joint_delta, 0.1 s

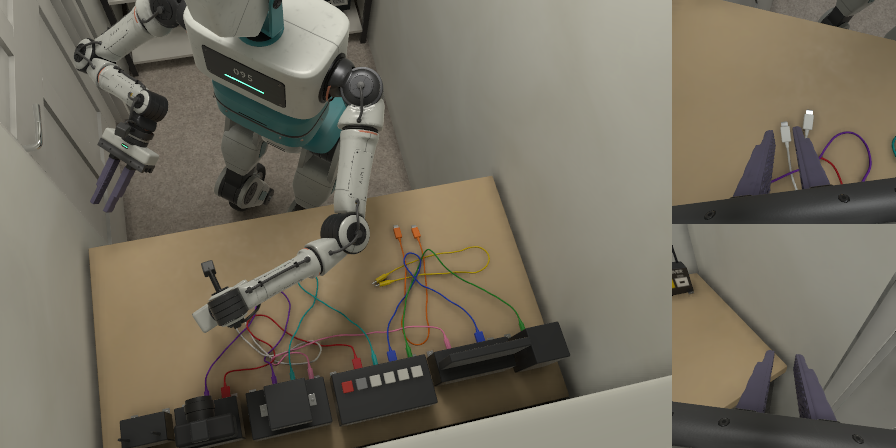R joints 29 44 -49 141 -1 -93 64, 488 -202 949, 86 -7 -50, -8 -100 0, 28. L joints 69 23 -49 62 75 -106 -84, 558 160 906, -14 -28 -95, -90 44 0, 26. Torso joints 343. Base. Camera 766 485 2255, -35 -13 -93, -47 88 5

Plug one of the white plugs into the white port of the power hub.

L498500499496498503496500 B500500500
